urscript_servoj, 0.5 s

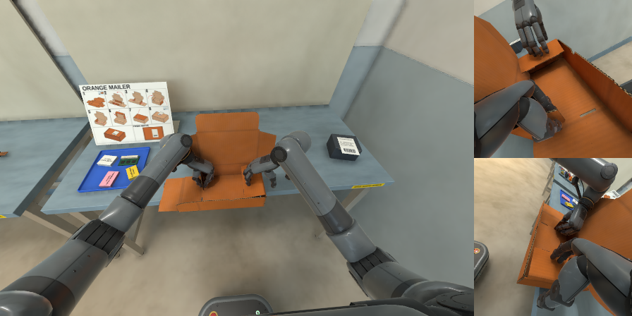R joints 16 23 -19 113 48 -92 -32, 501 -124 944, -4 -11 -99, 34 93 -12, 76, tips 17 1 124, 28 92 125, 6 96 125, -17 92 121. L joints 35 22 -27 76 68 -87 -52, 558 99 876, -20 5 -98, -8 99 7, 0, tips 18 -30 123, 23 -43 122, 6 -44 122, -13 -47 121. Torso joints 740. Base. Camera 125 -6 1495, 68 -5 -73, -7 -100 0
servoj([0.2791, 0.4057, -0.3289, 1.9665, 0.8388, -1.6068, -0.5518]) # right
rq_move(53) # right
set_thumb([0.017, 0.001, 0.124]) # right
set_index([0.028, 0.092, 0.125]) # right
set_middle([0.006, 0.096, 0.125]) # right
set_ring([-0.017, 0.092, 0.121]) # right
servoj([0.6183, 0.3894, -0.4692, 1.3191, 1.1932, -1.5160, -0.8995]) # left
rq_move(255) # left
set_thumb([0.018, -0.030, 0.123]) # left
set_index([0.023, -0.043, 0.122]) # left
set_middle([0.006, -0.044, 0.122]) # left
set_ring([-0.013, -0.047, 0.121]) # left
set_torso([0.740])
set_base([0.000, 0.000, 0.0000])

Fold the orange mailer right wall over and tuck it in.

servoj([0.3435, 0.4311, -0.2863, 1.8239, 1.0669, -1.6119, -0.8711]) # right
rq_move(55) # right
set_middle([0.006, 0.093, 0.125]) # right
set_ring([-0.017, 0.093, 0.121]) # right
servoj([0.6272, 0.3784, -0.4760, 1.2684, 1.2015, -1.5107, -0.9247]) # left
set_thumb([0.019, -0.054, 0.114]) # left
set_index([0.022, -0.032, 0.116]) # left
set_middle([0.006, -0.040, 0.120]) # left
set_base([0.000, 0.000, -0.0002])
